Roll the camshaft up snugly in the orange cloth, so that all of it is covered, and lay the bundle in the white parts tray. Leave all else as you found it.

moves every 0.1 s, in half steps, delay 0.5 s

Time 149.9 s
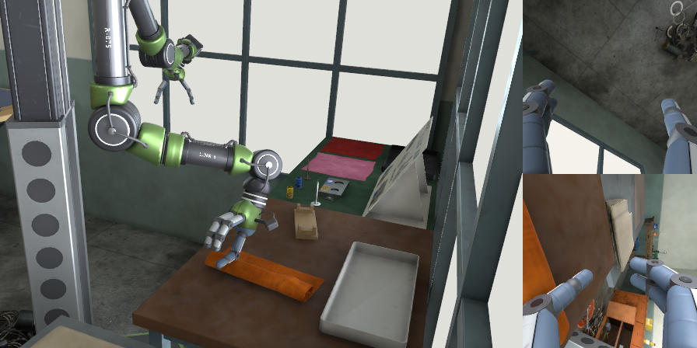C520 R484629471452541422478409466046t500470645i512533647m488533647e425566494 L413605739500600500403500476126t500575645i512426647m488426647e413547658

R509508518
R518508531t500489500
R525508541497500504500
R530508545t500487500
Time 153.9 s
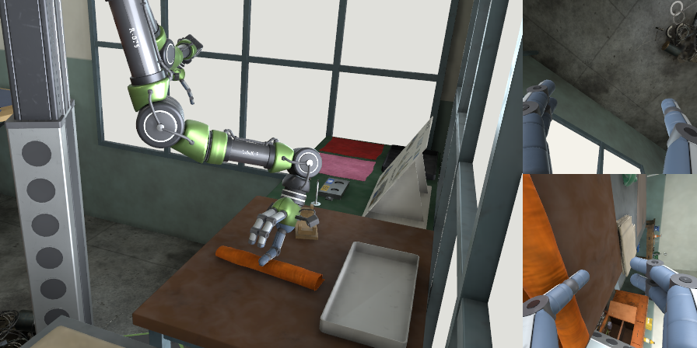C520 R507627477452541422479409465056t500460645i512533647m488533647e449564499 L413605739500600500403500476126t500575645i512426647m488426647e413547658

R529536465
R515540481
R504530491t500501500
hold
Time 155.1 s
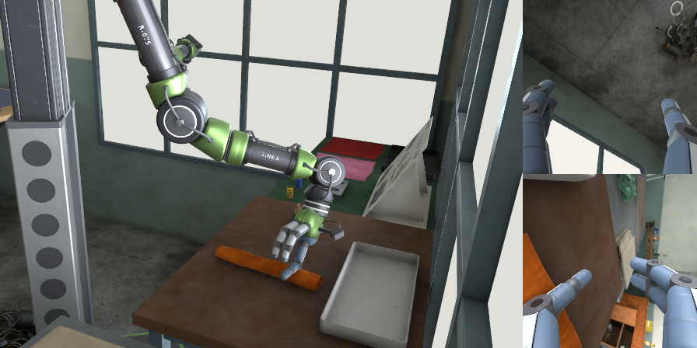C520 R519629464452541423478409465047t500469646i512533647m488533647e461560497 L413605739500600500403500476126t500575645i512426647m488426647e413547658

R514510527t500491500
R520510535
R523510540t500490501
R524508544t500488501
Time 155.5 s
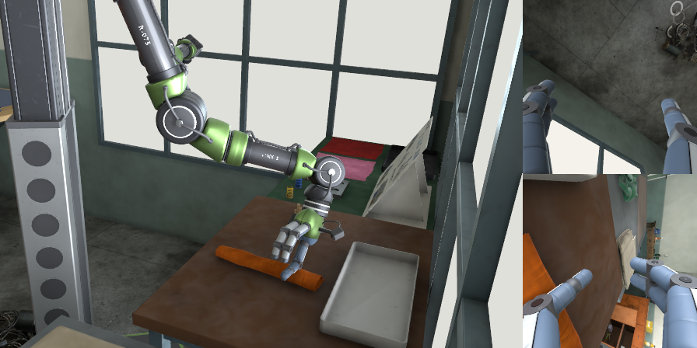C520 R519629464452542423478409465047t500469645i512533647m488533647e461560497 L413605739500600500403500476126t500575645i512426647m488426647e413547658

R523506540t500487501
R514490529t500485501
R505474518500500500500t500485501
R490468516516500492500t500486501
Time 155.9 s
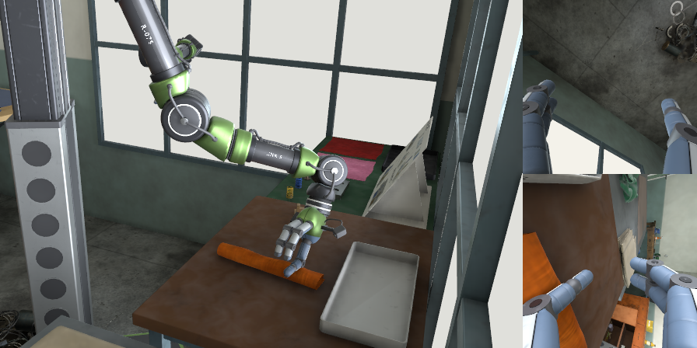C520 R522629468452541423478409465045t500471644i512533647m488533647e465559498 L413605739500600500403500476126t500575645i512426647m488426647e413547658

R480470523535500480500t500491501
R471476535553500467500t500498501
R465484542564500459500t500507500
R462496544571500455500t500510500
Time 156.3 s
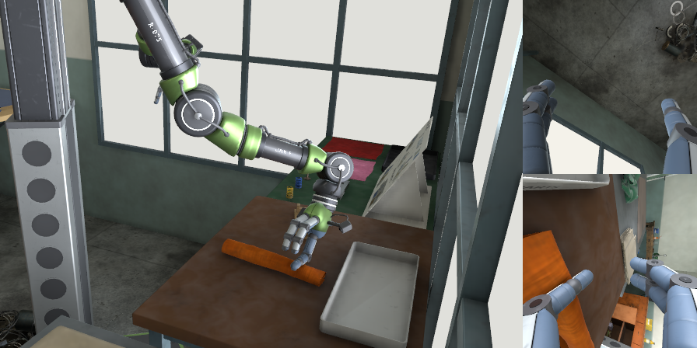C520 R526628474452541422478409466050t500466645i512533647m488533647e469557500 L413605739500600500403500476126t500575645i512426647m488426647e413547658

R464506543573500454500
R467514541576500455500
R468520539572500457500
R473518531563500461500
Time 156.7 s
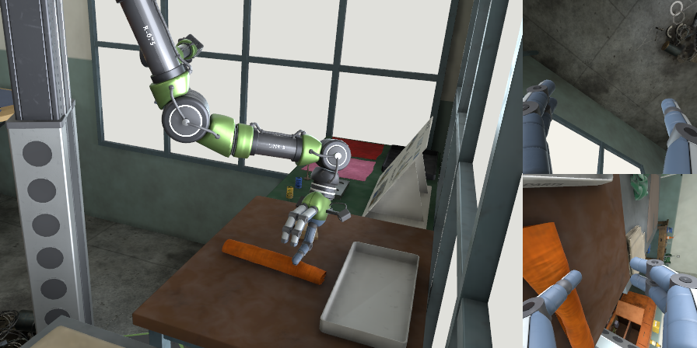C520 R524625478457559431469419450060t500456646i512533647m488533647e455563498 L413605739500600500403500476126t500575645i512426647m488426647e413547658

R477514525549502468500
R486508516531502477500
hold
hold
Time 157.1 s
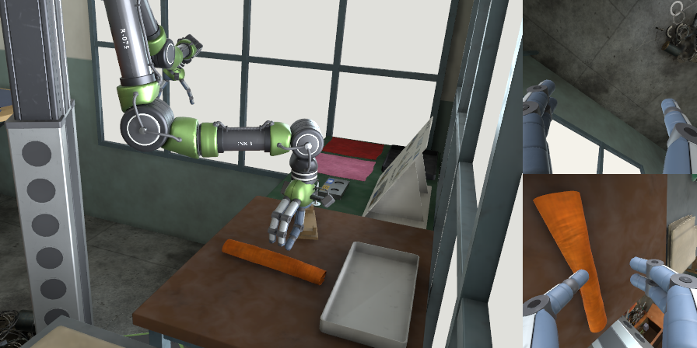C520 R519627486475588460454453425051t500465646i512533647m488533647e436566495 L413605739500600500403500476126t500575645i512426647m488426647e413547658

hold
hold
hold
R495520494511496495500t500496500i500504500m500504500 L498498496
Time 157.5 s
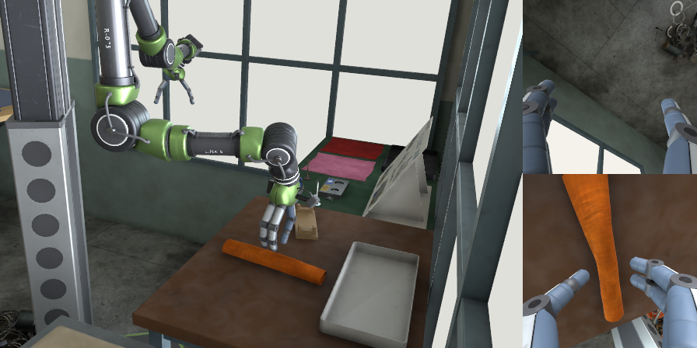C520 R516629490490598484448481417051t500465646i512533647m488533647e426566496 L413605739500600500403500476126t500575645i512426647m488426647e413547659

R494536492518494491500i500505500m500505500
R494538492518494491500
hold
R498510496
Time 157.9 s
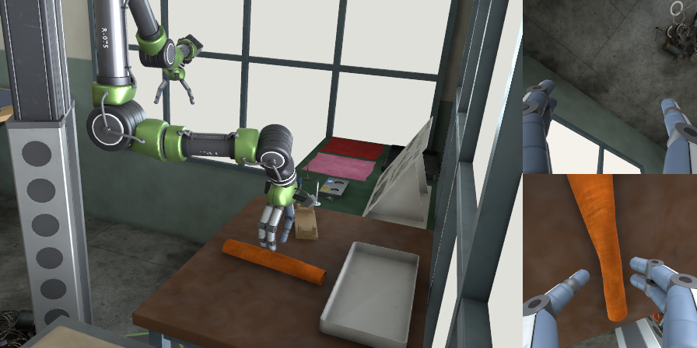C520 R516629491492599486447483417051t500465646i512533647m488533647e426566496 L413605739500600500403500476126t500575645i512426647m488426647e413547659

hold
hold
hold
R496518496507498496500t500509500i500492500m500492500
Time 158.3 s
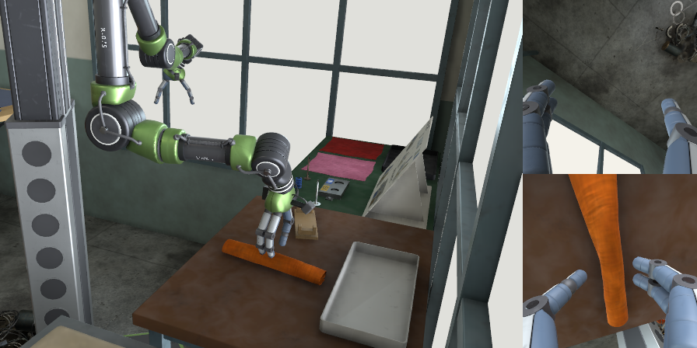C520 R515634490495600493449491414058t500462646i512537647m488537647e425566496 L413605739500600500403500476126t500575645i512426647m488426647e413547658

R496534496510498493500t500512500i500488500m500488500
R495546494512498492500t500513500i500488500m500488500
R498544496510500493500t500513500i500488500m500488500
R498532496507500496500t500512500i500487500m500488500
Rt500507500i500489500m500489500
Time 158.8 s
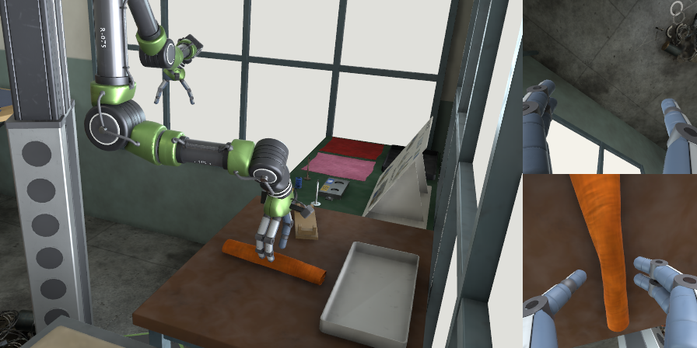C520 R515634490496600494449493414059t500462646i512537647m488537647e425566496 L413605739500600500403500476126t500575645i512426647m488426647e413547658

R498508496t500502499i500498499m500494500
Rt500510496i500492497m500493497
Rt500523491i500483494m500485494
Rt500533484i500474490m500476490
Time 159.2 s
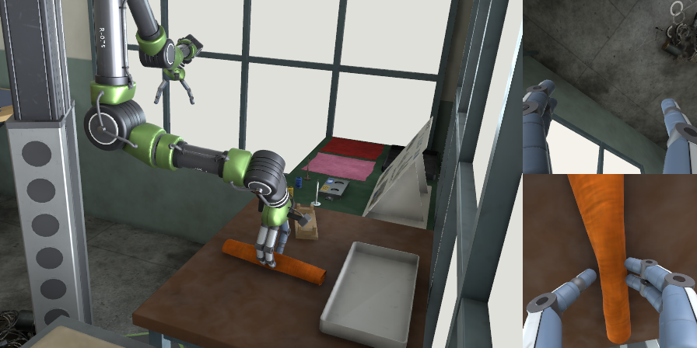C520 R515641490500600499450499413028t500478646i512524647m488523647e425566496 L413605739500600500403500476126t500575645i512426647m488426647e413547658

Rt500536480i500470487m500472488
R496504496
hold
Rt500533482
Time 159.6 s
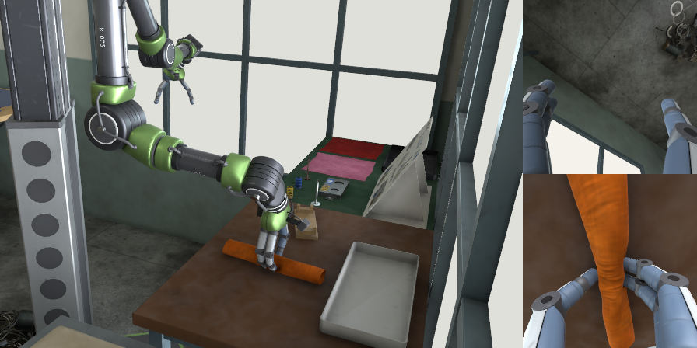C520 R515642490500600500450500413025t500479646i512522647m488520647e425566496 L413605739500600500403500476126t500575645i512426647m488426647e413547658

hold
Ri500471488
hold
hold
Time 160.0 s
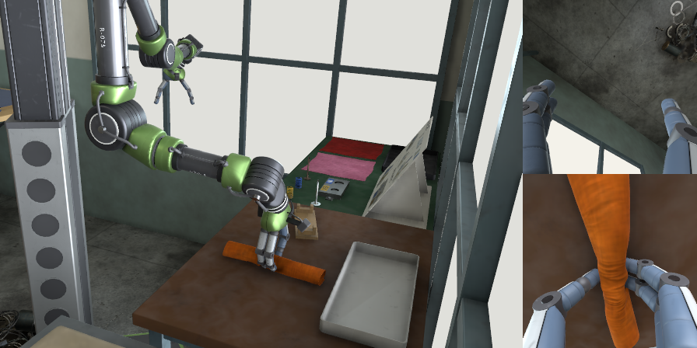C520 R515642490500600500450500413022t500482645i512522647m488520647e425566496 L413605739500600500403500476126t500575645i512426647m488426647e413547658

hold
hold
hold
R496482496498500501500
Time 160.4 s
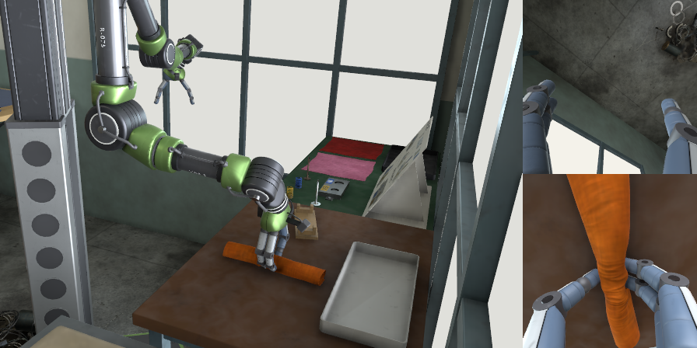C520 R515642490500600500450500413021t500482645i512522647m488520647e425566496 L413605739500600500403500476126t500575645i512426647m488426647e413547658

R497460495495498503500
R504434494493494504500
R514418493488486504500
R531426486486468503500
R549440477483448502500i500470487
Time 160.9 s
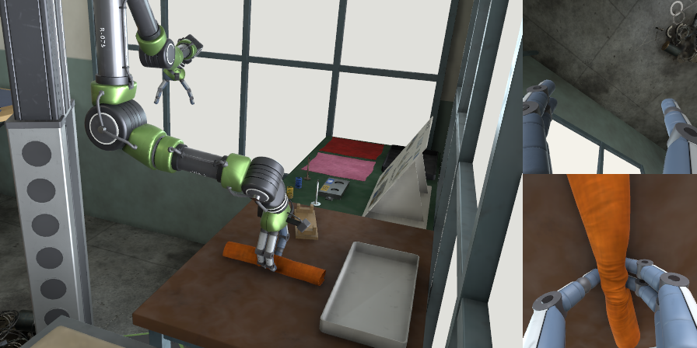C520 R515642490500600500450500413021t500482645i512522647m488520647e425566496 L413605739500600500403500476126t500575645i512426647m488426647e413547658

R565458469481432503500
R574470465479422504500
R579474465480418501500
R579478465479416499500
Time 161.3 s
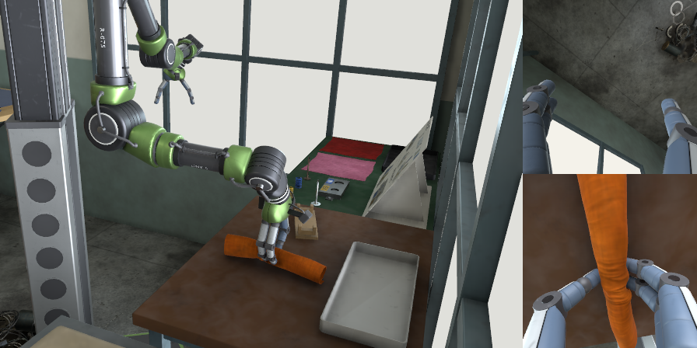C520 R515634489498600496454496412021t500483644i512522647m488520647e426566496 L413605739500600500403500476126t500575645i512426647m488426647e413547658

R577482466481416498500
R576488464480414497500
R576492464482414496500m500473488
R578496463483414493500
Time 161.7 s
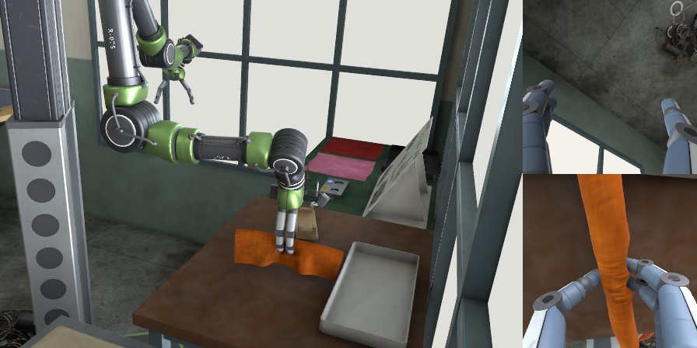C520 R525628484500599485486486402021t500484644i512523647m488520647e440565493 L413605739500600500403500476126t500575645i512426647m488426647e413547658

R578500463487416491500
R577504461486416489500
R575508462487416487500
R572508461487416487500
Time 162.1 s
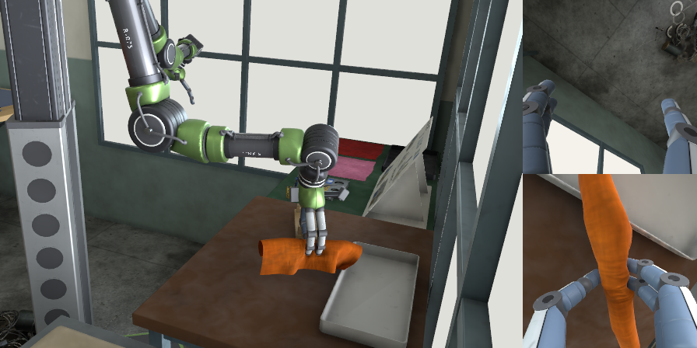C520 R537626479510597477529476407020t500484644i512522647m488520647e453563491 L413605739500600500403500476126t500575645i512426647m488426647e413547658

R564506467489426488500
R551504472491440491500
R534500483495460494500
hold
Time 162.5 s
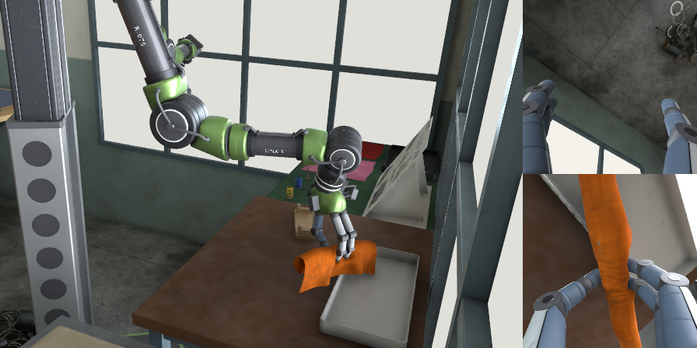C520 R550626473524594477564467431020t500484644i512523647m488520647e464559489 L413605739500600500403500476126t500575645i512426647m488426647e413547658

hold
R499496498
hold
hold
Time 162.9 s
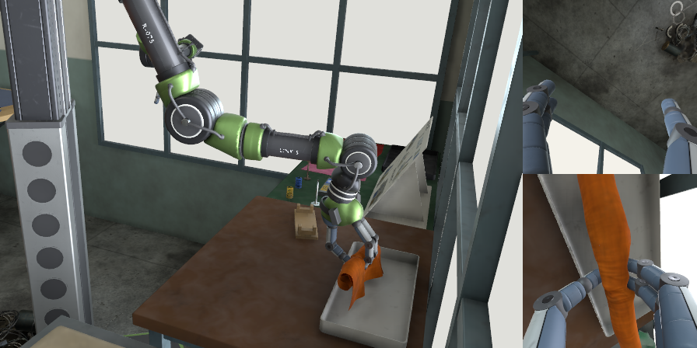C520 R560628468537591484583460461019t500484644i512522647m488519647e470556487 L413605739500600500403500476126t500575645i512426647m488426647e413547658

hold
hold
R497494499
hold
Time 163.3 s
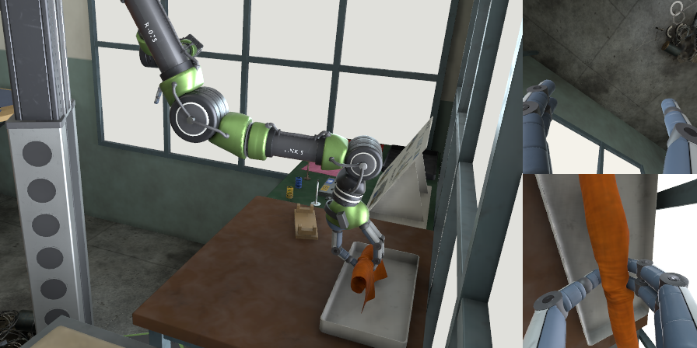C520 R562628468539591486585458467019t500484644i512522647m488519647e471556487 L413605739500600500403500476126t500575645i512426647m488426647e413547658

hold
hold
hold
hold
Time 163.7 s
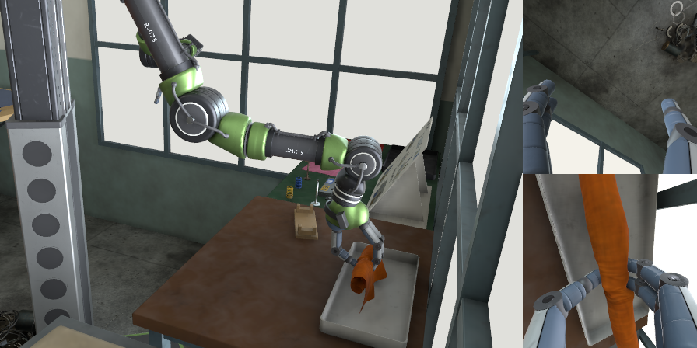C520 R562628468539591486585458467019t500484644i512522647m488519647e471556487 L413605739500600500403500476126t500575645i512426647m488426647e413547658

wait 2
R497514499502500504500
R499534498502498508500
R509546495504498512500
R520546490504498512500
R529538487
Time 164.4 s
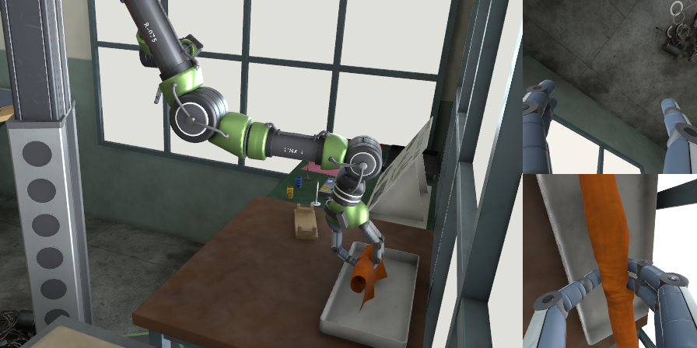C520 R562628468539591485585458467019t500484644i512522647m488519647e471556487 L413605739500600500403500476126t500575645i512426647m488426647e413547658

R533528486503500505500
R533520486
R529510487
R518504491
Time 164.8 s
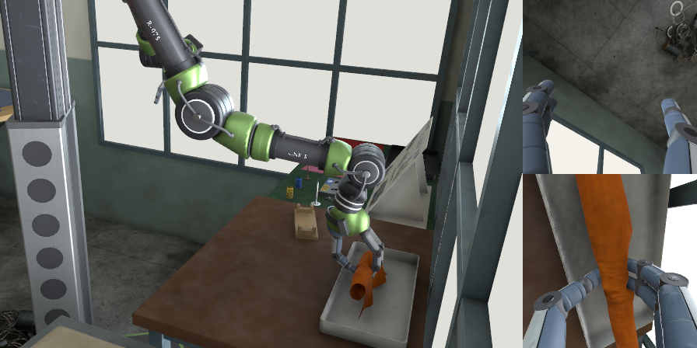C520 R563634468535593487587463467019t500484644i512522647m488519647e477552485 L413605739500600500403500476126t500575645i512426647m488426647e413547658

R508500494
hold
hold
hold
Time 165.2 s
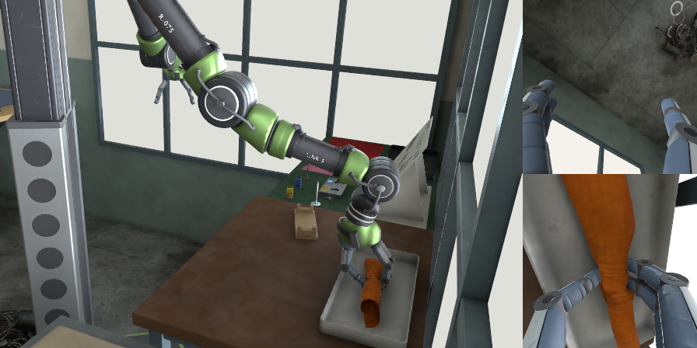C520 R568639466532594488588465467019t500484644i512522647m488519647e488544483 L413605739500600500403500476126t500575645i512426647m488426647e413547658

hold
R499500498t500530484i500471488m500474488
Rt500517492i500483494m500486494
Rt500489502i500507500m500509500
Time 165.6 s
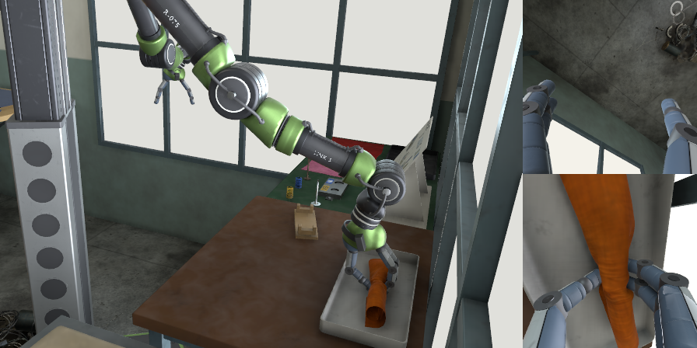C520 R569639465532594488588466466019t500484644i512522647m488519647e491542482 L413605739500600500403500476126t500575645i512426647m488426647e413547658

Rt500469502i500524500m500526500
R497494499t500466501i500528499m500530499
R492496502t500467499i500521499m500521499
R489500501t500472498i500509499m500509499
R489498501t500476498i500502500
R487486502499500494500t500481498
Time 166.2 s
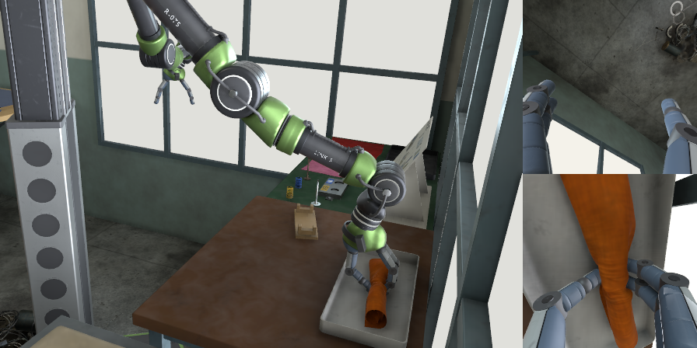C520 R570639465532594488588465466027t500480644i512524647m488523647e492541481 L413605739500600500403500476126t500575645i512426647m488426647e413547658

R481468503495500485500t500486498
R472448507492500479500t500493499
R462430510490500476500t500504501
R447422515492500479500t500512502
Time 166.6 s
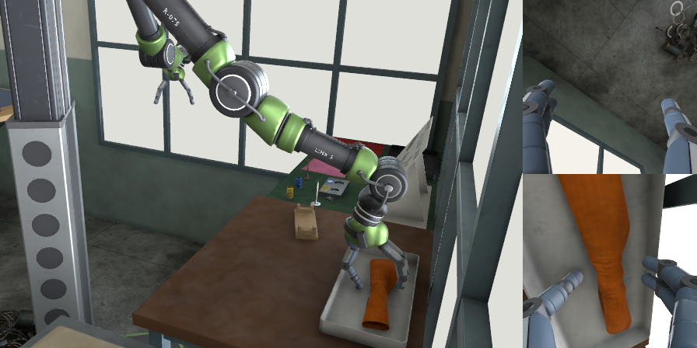C520 R570637465533594488588465467079t500452644i512548647m488548646e491541482 L413605739500600500403500476126t500575645i512426647m488426647e413547658

R431418524493500481500t500513502
R416410529495500485500
R404404535495500485500
R397400536495500485500
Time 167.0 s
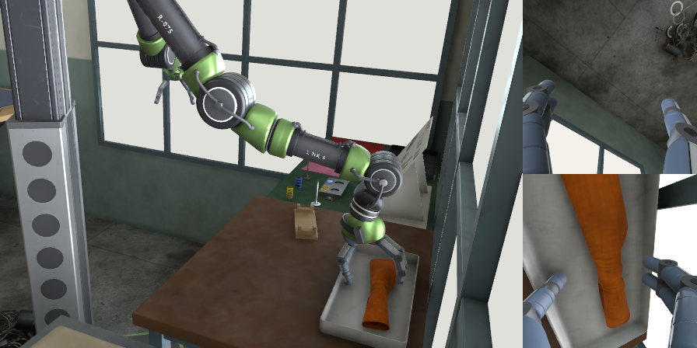C520 R568632465538591486585459467095t500436643i512548647m488548646e478552485 L413605739500600500403500476126t500575645i512426647m488426647e413547658

R396402534495500487500
R412416529496500488500
R431436524498500492500
R457462513
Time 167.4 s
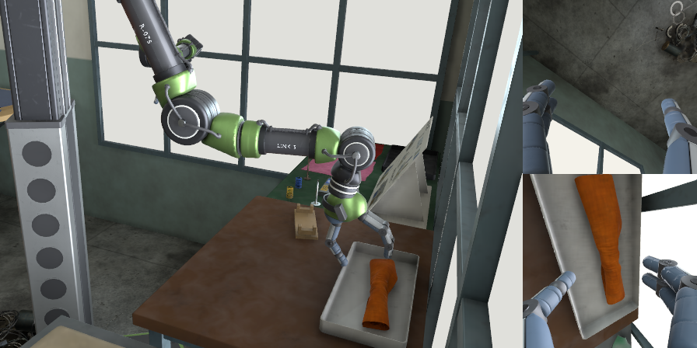C520 R559620469547586482581450469082t500449645i512548647m488548646e460561489 L413605739500600500403500476126t500575645i512426647m488426647e413547658

R478480505499500498500
R491492500
hold
hold
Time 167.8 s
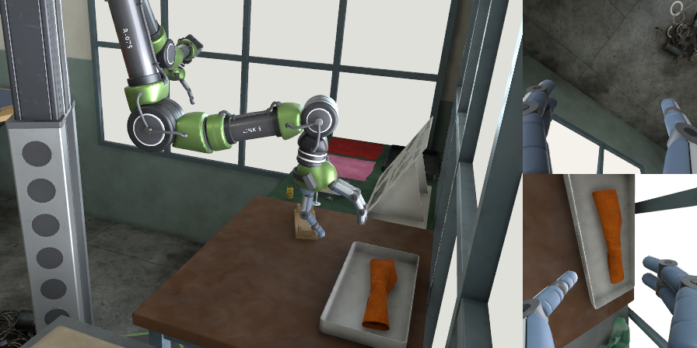C520 R545605474553582480577443471081t500450645i512548647m488548646e444565493 L413605739500600500403500476126t500575645i512426647m488426647e413547658

hold
hold
hold
hold
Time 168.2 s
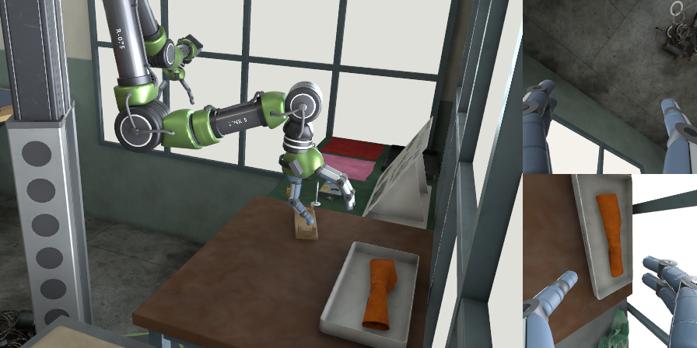C520 R541602476554581480576442471081t500450645i512548647m488548646e441565493 L413605739500600500403500476126t500575645i512426647m488426647e413547658

hold
hold
hold
hold
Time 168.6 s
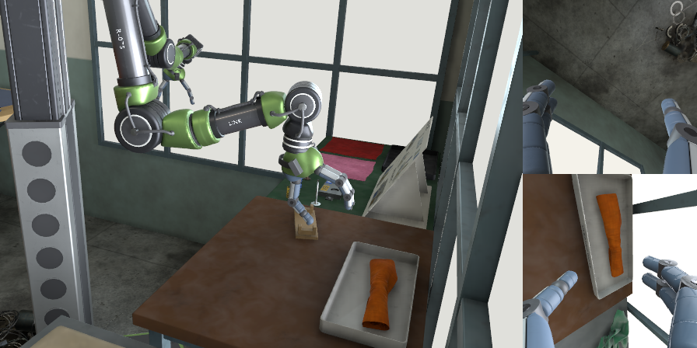C520 R541602476554581480576442471081t500450645i512548647m488548646e441565493 L413605739500600500403500476126t500575645i512426647m488426647e413547658

hold
hold
hold
hold
